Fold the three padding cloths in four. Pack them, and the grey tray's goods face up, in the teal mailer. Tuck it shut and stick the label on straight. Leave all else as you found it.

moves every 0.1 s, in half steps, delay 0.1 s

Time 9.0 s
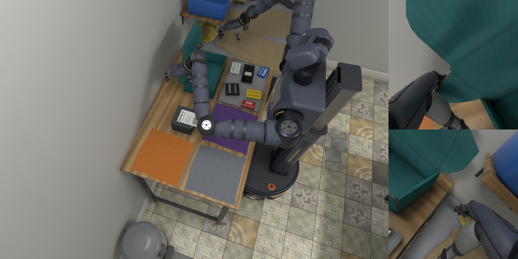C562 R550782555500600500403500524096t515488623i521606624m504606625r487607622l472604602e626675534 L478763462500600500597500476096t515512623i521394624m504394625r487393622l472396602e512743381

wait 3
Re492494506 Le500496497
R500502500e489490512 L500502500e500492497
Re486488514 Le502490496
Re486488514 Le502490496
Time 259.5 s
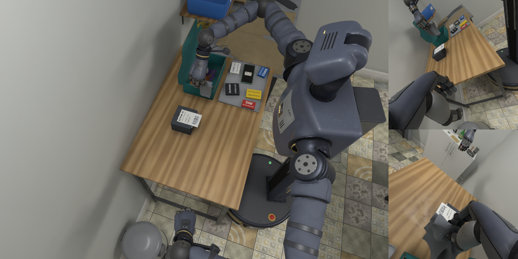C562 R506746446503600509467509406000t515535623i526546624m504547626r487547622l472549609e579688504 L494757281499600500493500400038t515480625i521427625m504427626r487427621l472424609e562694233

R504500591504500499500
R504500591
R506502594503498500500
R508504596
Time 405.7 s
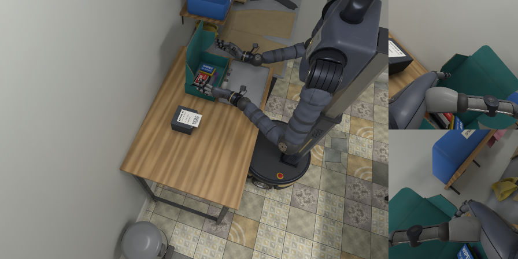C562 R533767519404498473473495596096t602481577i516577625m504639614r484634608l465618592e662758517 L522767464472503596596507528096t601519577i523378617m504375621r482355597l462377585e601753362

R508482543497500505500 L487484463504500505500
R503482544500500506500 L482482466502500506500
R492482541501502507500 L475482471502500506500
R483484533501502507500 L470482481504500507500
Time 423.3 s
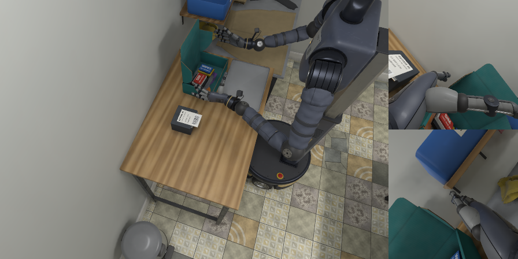C562 R535767530411500454454500589030t562601575i526640601m505653603r482644598l460623585e665750537 L516760455470500595595500530096t601519577i523379617m503378623r482355598l462377585e603751356

Rt501497503i497452509m500453517r503466516l503482512
Rt503496503i498456500m500443505r503450510l505465511
Rt502497503i499469492m500457494r503452500l506456503
Rt501497504m500479493r502469492l504470496
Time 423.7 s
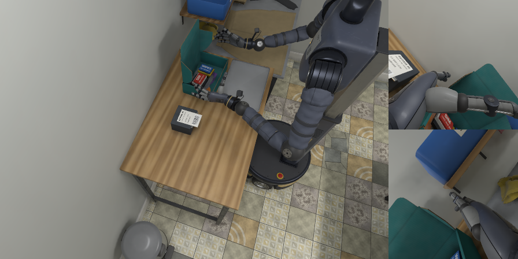C562 R535767530411500454454500589000t563598578i523586607m505592615r486593611l466586597e665750537 L516760455470500595595500530096t601519577i523379617m503378623r482355598l462377585e603751356

Rt502498501i500494498m500492496l502485496
Rt502498501m500497499l501494498
Rt501499500l501496498
Lt505485503i501496497m500498499
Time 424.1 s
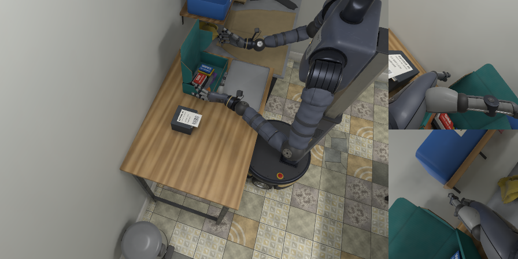C562 R535767530411500454454500589000t565596580i523580605m505584611r487579605l468570592e665750537 L516760455470500595595500530096t601519577i523379617m503378623r482355598l462377585e603751356

Lt507450504i502488491m500490495
Lt492414501i503483486m501482491l499500500
Lt461401496i503484485m501480488
Lt452427494i502487487m501481485l499500500
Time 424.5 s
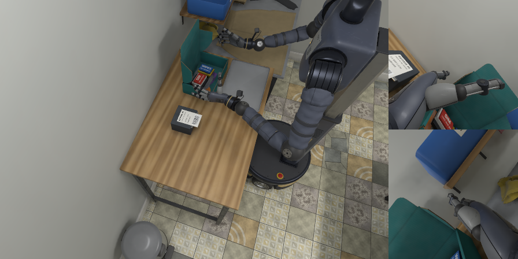C562 R535767530411500454454500589000t564595580i523580605m505584611r487579605l468569591e665750537 L516760455470500595595500530073t605453580i525367608m503364616r482355598l461377585e603751356

Lt462463497i501492491m501488489
Lt485489499i500497496m501493493
Lt495497499i500507505m501501501r500501501
Lt500501501i498528513m500520513r501511509l500504503
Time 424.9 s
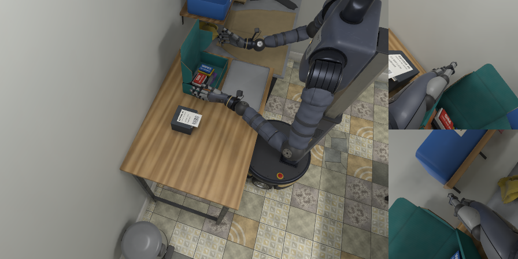C562 R535767530411500454454500589000t564595580i523580605m505584611r487579605l468569591e665750537 L516760455470500595595500530029t563400575i526363604m505349604r482355598l461377585e603751356

Lt502503503i498547507m500545515r502534517l503519512
Lt504504503i498548495m500557505r504554510l505537511
Lt502503503m500542494r503549498l506542502
Lt500502502m500521493r502529493l504531496
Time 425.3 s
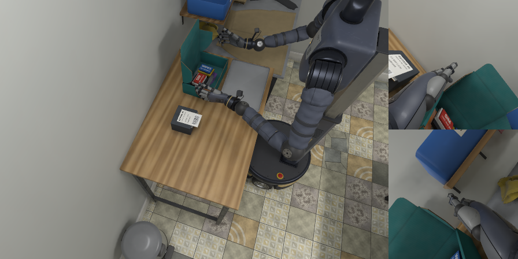C562 R535767530411500454454500589000t564595580i523580605m505584611r487579605l468569591e665750537 L516760455470500595595500530000t565402578i524414609m505403617r486402614l465407598e603751356

Li500503498m500507496l502515496
Lt500501501m500503499r500504498l501507498
Lt504508505l500504498
Lt501507504l500502498
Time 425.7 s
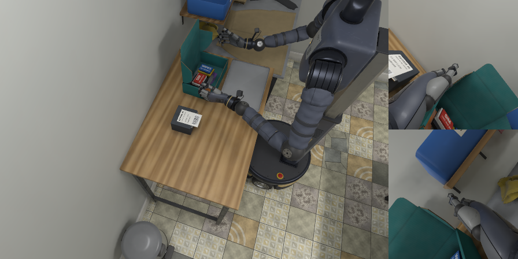C562 R535767530411500454454500589000t564595580i523580605m505584611r487579605l468569591e665750537 L516760455470500595595500530000t565406581i523419605m505416611r487421606l468431592e603751356

Lt504508503
Lt523526506
Lt524525505
Lt521527504
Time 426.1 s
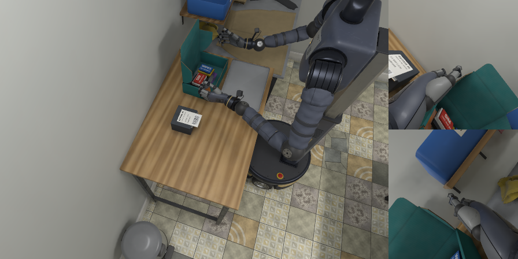C562 R535767530411500454454500589000t564595580i523580605m505584611r487579605l468569591e665750537 L516760455470500595595500530000t584428588i523419605m505416611r487421606l468432591e603751356

Lt515531502
Lt510532503
Lt505531503
Lt504531499
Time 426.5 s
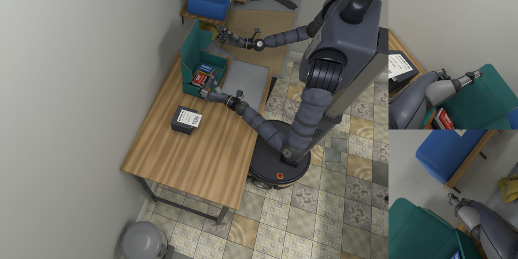C562 R535767530411500454454500589000t564595580i523580605m505584611r487579605l468569591e665750537 L516760455470500595595500530028t598460591i523419605m505416611r487421606l468432591e603751356

Lt504531494
Lt504532490
Lt502531488
Rt506493503 Lt500525489
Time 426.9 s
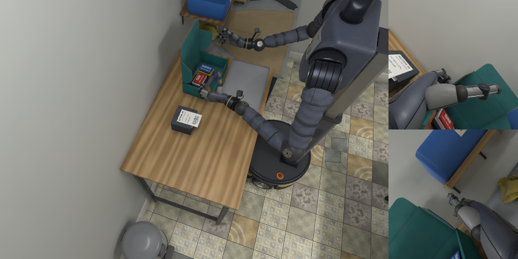C562 R535767530411500454454500589000t564595580i523580605m505584611r487579605l468569591e665750537 L516760455470500595595500530066t603499585i523419605m505416611r487421606l468432591e603751356

Rt502493503
Rt503492503
Rt522475506 Lt499506497
Rt523475505
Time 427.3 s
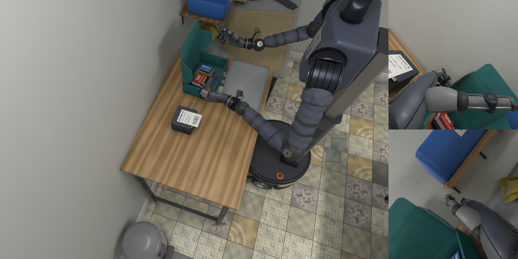C562 R535767530411500454454500589000t568587584i523580605m505584611r487579605l468569591e665750537 L516760455470500595595500530081t603514578i523419605m505416611r487421606l467432591e603751356

Rt520472505
Rt513468504
Rt512468501
Rt509468499
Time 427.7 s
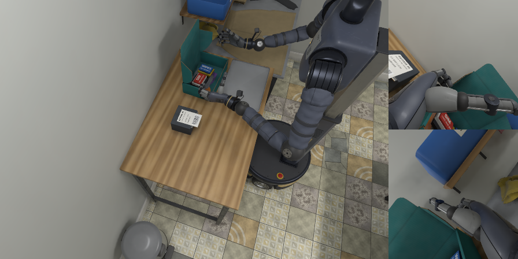C562 R535767530411500454454500589023t597544591i523580605m505584611r487579605l468569591e665750537 L516760455470500595595500530084t603517577i523419605m505416611r487421606l468432591e603751356

Rt505468498
Rt503469496
Rt501469493
Rt500471489
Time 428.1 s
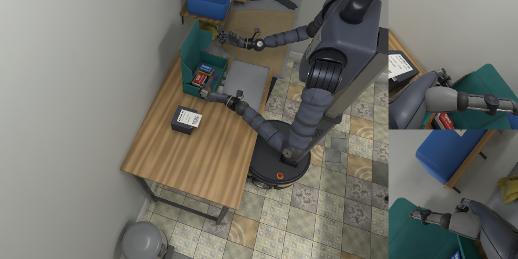C562 R535767530411500454454500589062t603506587i523580605m505584611r487579605l468569591e665750537 L516760455470500595595500530085t603517577i523419605m505416611r487421606l468432591e603751356

Rt499476489
R496498498 L496498501
R490498498 L488494502499500498500
R483496496 L481488506
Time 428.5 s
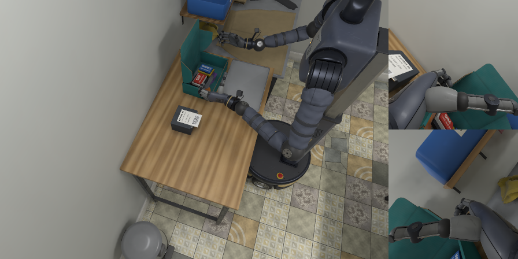C562 R535766530411500454454500589085t602483576i523580605m505584611r487579605l468569591e664750537 L516760455470500595595500530085t603517577i523419605m505416611r487421606l468432591e603751357

R479494494499500498500 L475484508499500498500
R475492495500502497500 L470484507499498498500
R472490495500502497500 L468482509499498498500
R471490496 L465480511499498498500
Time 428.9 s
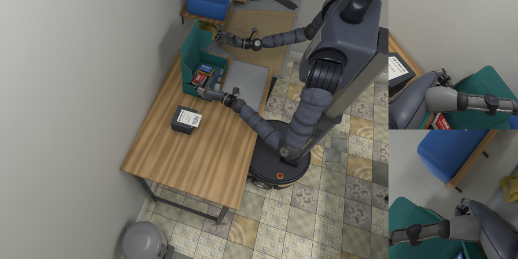C562 R530765529411501454454501589086t602482576i523580605m505584611r487579605l468569591e660753532 L510757456469501595595499531085t603517577i523419605m505416611r487421606l468432591e597751358

R471490496499502498500 L465482511497500497500
R472490498497502497500 L465482511
R473490499 L465482511500498497500
R473488502500502497500 L465482514500498497500
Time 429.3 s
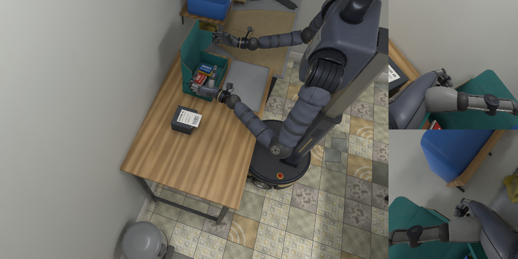C562 R523763528411502455455503589086t602482576i523580605m505584611r487579605l468569591e655754530 L501752459468502595595497532085t603517577i523419605m505416611r487421606l468432591e587748358

R474490501 L465482514497498497500
R473488502500502497500 L466484516
R473486502 L465484514497498497500
R473484502499500496500 L466484516
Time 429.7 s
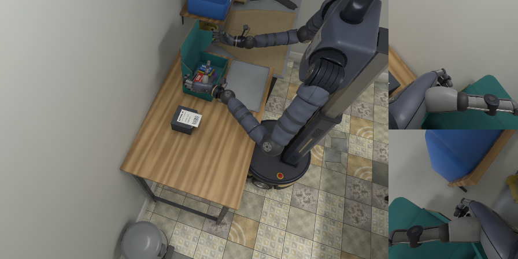C562 R517760529410503456456504590086t602482576i523580605m505584611r487579605l468569591e649752533 L494749463467504594594496533085t603517577i523419605m505416611r487421606l468432591e577745360

R474484501 L466486516500498497500
R473482502499502498500 L467490520500498497500
R471478503499504498500 L468490522499498498500
R470472502500504497500 L467492523499498498500
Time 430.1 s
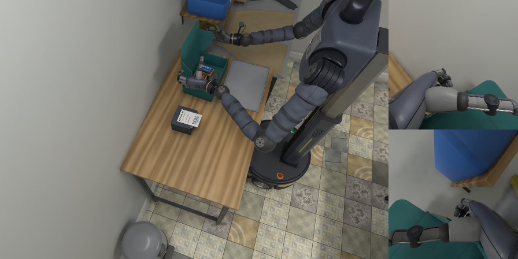C562 R511756529410504457457506590086t602482576i523580605m505584611r487579605l468569591e643750537 L487746467466505594594495534085t603517577i523419605m505416611r487421606l468432591e570743365

R470470502 L467492523499496498500
R469470500499502498500 L471492525
R469472500499504498500 L475494526499498498500
R469474497 L478496527499498498500
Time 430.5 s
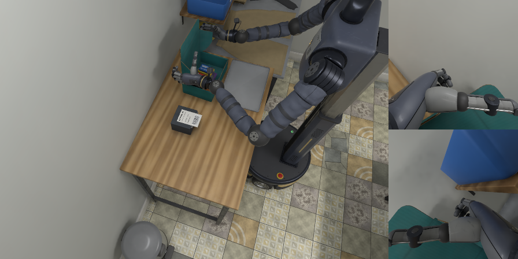C562 R505751530409505459459506591086t602482576i523580605m505584611r487579605l468569591e636746540 L481745471464506593593494536085t603517577i523419605m505416611r487421606l468432591e565742371

R469476495 L482496528
R469478492 L488498529
R474482491 L491498526
R481488493 L494498521
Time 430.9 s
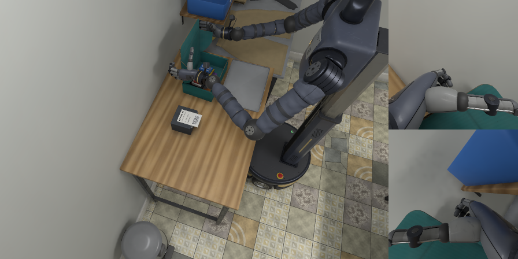C562 R498746528409506460460506591086t602482576i523580605m505584611r487579605l468569591e629744540 L477744478464507593593494537085t603517577i523419605m505416611r487421606l468432591e562741378

R486492493 L497500515
L498500507
R499498498
hold
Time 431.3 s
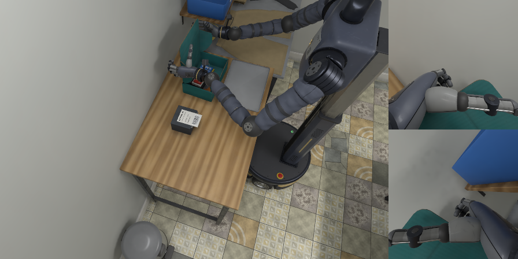C562 R496744527409506460460506591086t602482576i523580605m505584611r487579605l468569591e627743540 L476744480464507593593494537085t603517577i523419605m505416611r487421606l468432591e561742380

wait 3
R499500498 L501500502
R498498494 L505500506
R497498490 L506500510
R497498487 L506498510
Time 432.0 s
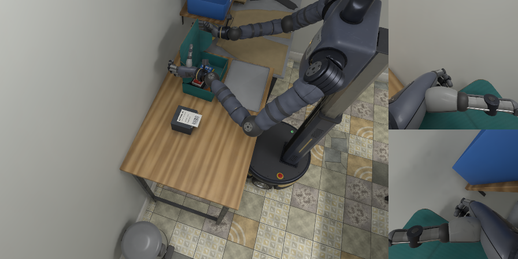C562 R496744527409506460460506591086t602482576i523580605m505584611r487579605l468569591e626743539 L477744481464507593593494537085t603517577i523419605m505416611r487421606l468432591e562742380

R497500487 L506498510
R497500487 L506500510
R497500490 L505500512
R497498490 L505500512
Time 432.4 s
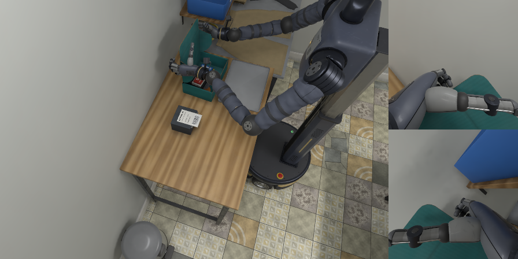C562 R495744524409506460460506591086t602482576i523580605m505584611r487579605l468569591e625744538 L478744483464507593593494537085t603517577i523419605m505416611r487421606l468432591e562742382

R497498490 L506500510
R498498488 L506500510
R497500487 L506500510501498502500
R497500487 L506500510
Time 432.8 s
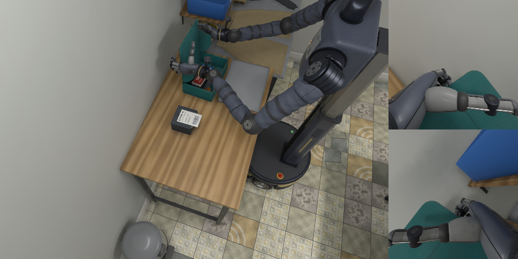C562 R494744522409506460460506591086t602482576i523580605m505584611r487579605l468569591e624744537 L480744486463506593593494537085t603517577i523419605m505416611r487421606l468432591e562743384

R497498490 L505500509
R498498494 L502498506
hold
hold
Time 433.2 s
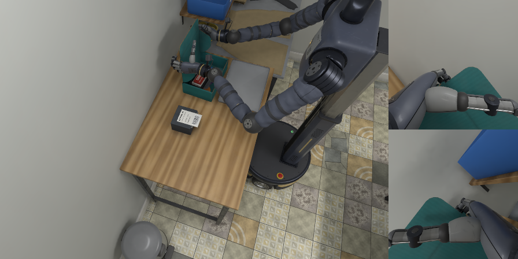C562 R494744520409506460460506591086t602482576i523580605m505584611r487579605l468569591e624744536 L480744487463506593593494537085t603517577i523419605m505416611r487421606l468432591e563743385

hold
L501500502
R502500499 L503500500
R506502498 L506502498
R512502495 L510502497
R518502493 L516500494
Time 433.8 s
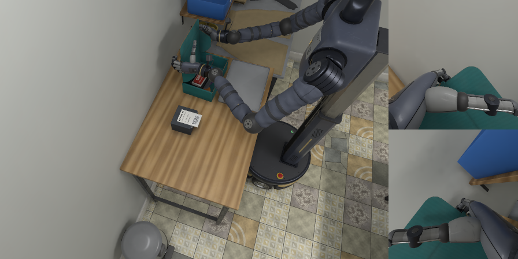C562 R495744519409506460460506591086t602482576i523580605m505584611r487579605l468569591e625745536 L482744487463506593593494537085t603517577i523419605m505416611r487421606l468432591e563744384

R519500492503500503500 L519500494501500502500
R521502490504500507500 L520502493502500506500
R519502492503500510500 L519502492505500509500
R519500492505500512500 L519502492506500510500
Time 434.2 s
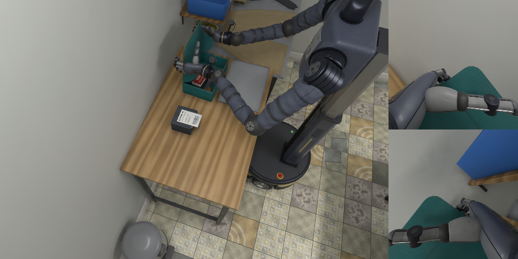C562 R499744518409502460460502592086t602482576i523580605m505584611r487579605l468569591e629747534 L486744485463502593593498537085t603517577i523419605m505416611r487421606l468431591e567746383

R518500493505500512500 L518502493505500512500
R518504493503500510500 L518504493503500510500
R519504494503500510500 L519504492503500510500
R519504492505500512500 L520504493506498510500e539520509
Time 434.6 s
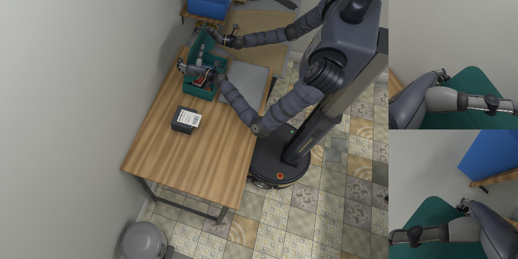C562 R503745516409496459460495591086t602482576i523580605m505584611r487579605l469569591e633751530 L489745483464496593593505537085t603518577i523419605m505416611r487421606l468431591e573750383

R519504492503500510500 L520504493506498510500e537518510
R516504494502500509500 L518506493504500507500e527512504
R513504494502500509500 L513506494502500506500
R509504495502500506500 L510504497502500506500
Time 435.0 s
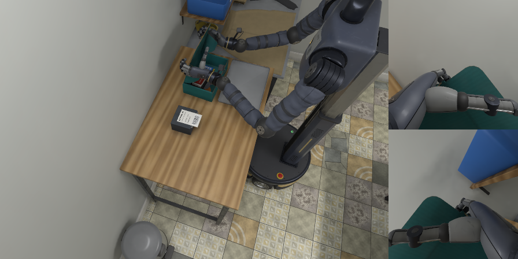C562 R506745515409491459460491591086t602482576i523580605m505584611r487579605l469569592e636752528 L492745482464492593593509537085t602518577i523419605m505416611r487421606l468431591e579753384

R506504498501500504500
R504502499
L502502499
hold
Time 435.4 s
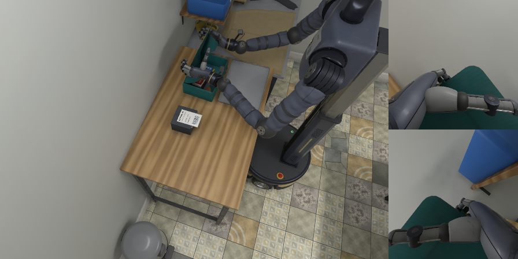C562 R507746515409490459460489591086t602482576i523580605m505584611r487579605l469569592e637752528 L493746482464491593592510537085t602518577i523419605m505416611r487421606l469431591e579753383

R500500500
hold
L502500499501498502500
R503500497500502500500 L504500499
R506502498500502503500 L506502498503500503500
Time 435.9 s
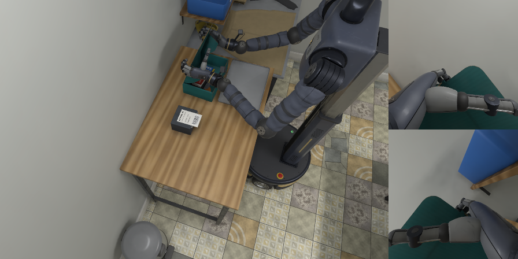C562 R507746515409490459460489591086t602482576i523580605m505584611r487579605l469569592e637752528 L493746482464490593592511537085t602518577i523419605m505416611r487421606l469431591e580753383

R510504497502502506500 L509504495504500505500
R512506495502500506500 L510506494504498507500
R512506495501500507500 L513506494504498507500
R515506496502502509500 L515506496504500507500
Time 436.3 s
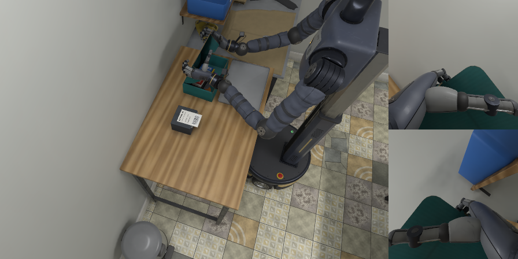C562 R509746514410486459461486591086t602482576i523580605m505584611r487579605l469569592e638752528 L496746481464486592591514538085t602518577i523419605m505416611r487421606l469431591e580753382

R515508493505502509500 L515508496505500509500
R515508493502500509500 L515508493505500509500
R515508496502500509500 L515508493505498509500
R515508496502500509500 L515508496505498509500
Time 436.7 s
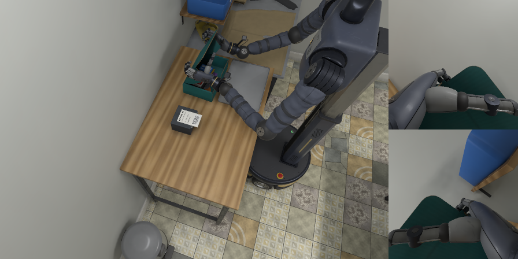C562 R513748512411481459463480591086t602482576i523580605m505584611r487579605l469570592e638752530 L499748479465480591590520539085t602518576i523419605m505416611r487421606l469431591e579752381

R513508494503500510500 L515508496505500509500
R513510494503500510500 L513510494503500510500
R515512493503500510500 L513512494502500509500
R515512496502502509500 L513510494504500507500
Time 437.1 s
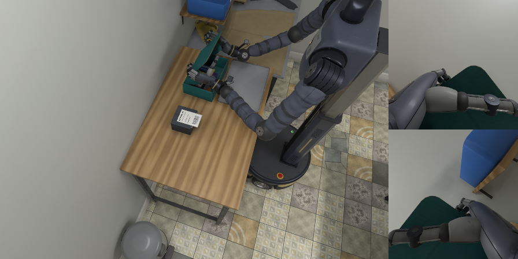C562 R515750511412476459464475590086t602482576i523580605m505584611r487579605l469570592e638752530 L502750478467476591589525539085t602518576i523419605m505416611r487421606l469431591e578752380

R513510494502502509500 L513510494505500509500
R513512494504500507500 L513510494505500509500
R512512495505500509500 L512512495505500509500
R512512495502500509500 L513512497504500507500
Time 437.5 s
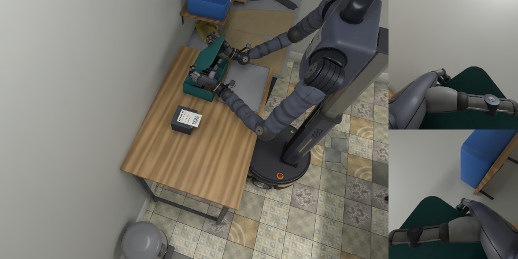C562 R518752510414472458466470589086t602482576i523580605m505584611r487579605l469570592e638752530 L505752477469470590587530540085t602518576i523419605m505416611r487421606l469431591e578752381

R512510495502500509500 L510510497504500507500
R509508495501500507500 L509508498502500506500
R506506498501500504500 L507506499501500504500
L504504499503500503500
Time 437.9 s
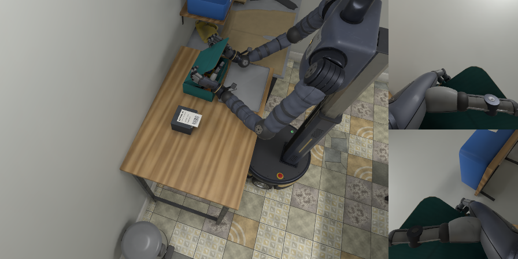C562 R520753509415468457468467589086t602482576i523580605m505584611r487579605l469570592e637752529 L507753476470468590585533540085t602518576i523419605m505416611r487421606l469431591e577752381

hold
R500500500498500501500
hold
hold
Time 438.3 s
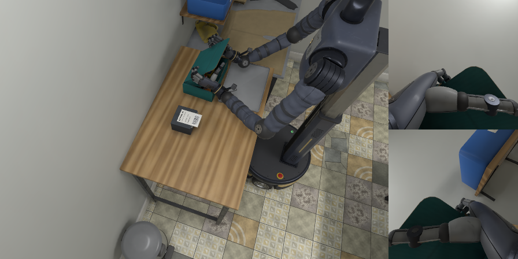C562 R520753509416467457468467589086t602482576i523580605m505584611r487579605l469570592e637752529 L507753476471467590585534540085t602518576i523419605m505416611r487421606l469431591e577752382

Lt491498513
Lt491490518
Lt491491517
Lt489495514
